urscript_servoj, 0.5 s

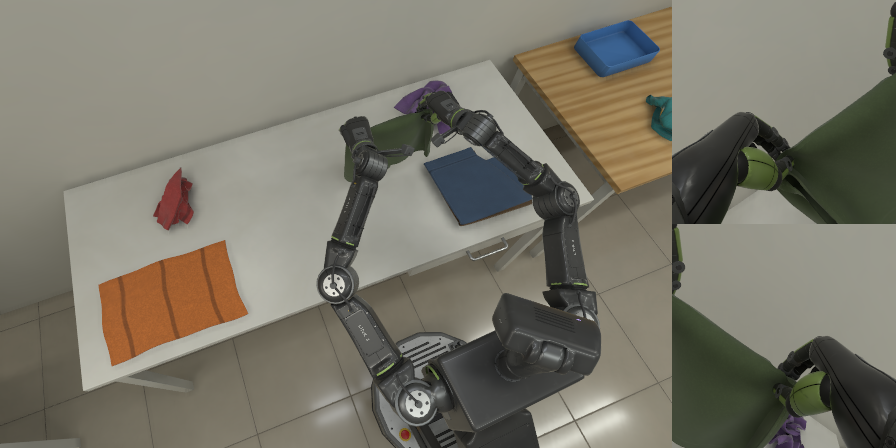R joints 102 27 -69 66 53 -64 37, 716 -154 1115, 46 6 -88, 88 6 47, 1, tips 17 43 122, 23 59 126, 4 60 126, -13 52 122, -27 53 110. L joints 103 13 -69 57 52 -61 38, 723 50 1116, 45 -14 -88, -87 12 -47, 0, tips 19 -48 121, 20 -63 127, 4 -56 125, -13 -52 122, -27 -53 109. Torso joints 276. Base. Camera 69 379 2066, 40 -15 -90, -39 -92 -2
servoj([1.7765, 0.4654, -1.2003, 1.1575, 0.9214, -1.1110, 0.6457]) # right
rq_move(252) # right
set_thumb([0.017, 0.043, 0.122]) # right
set_index([0.023, 0.059, 0.126]) # right
set_middle([0.004, 0.060, 0.126]) # right
set_ring([-0.013, 0.052, 0.122]) # right
set_little([-0.027, 0.053, 0.110]) # right
servoj([1.7913, 0.2345, -1.2018, 0.9973, 0.9115, -1.0642, 0.6702]) # left
rq_move(255) # left
set_thumb([0.019, -0.048, 0.121]) # left
set_index([0.020, -0.063, 0.127]) # left
set_middle([0.004, -0.056, 0.125]) # left
set_ring([-0.013, -0.052, 0.122]) # left
set_little([-0.027, -0.053, 0.109]) # left
set_torso([0.276])
set_base([0.000, 0.000, 0.0000])

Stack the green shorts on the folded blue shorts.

servoj([1.7768, 0.4625, -1.2006, 1.1586, 0.9195, -1.1121, 0.6485]) # right
rq_move(255) # right
set_thumb([0.021, 0.077, 0.101]) # right
set_index([0.019, 0.034, 0.114]) # right
set_middle([0.005, 0.047, 0.119]) # right
servoj([1.7903, 0.2396, -1.2008, 1.0010, 0.9114, -1.0637, 0.6701]) # left
set_thumb([0.021, -0.077, 0.102]) # left
set_index([0.020, -0.034, 0.114]) # left
set_middle([0.005, -0.047, 0.120]) # left
set_base([-0.005, -0.129, 0.0004])
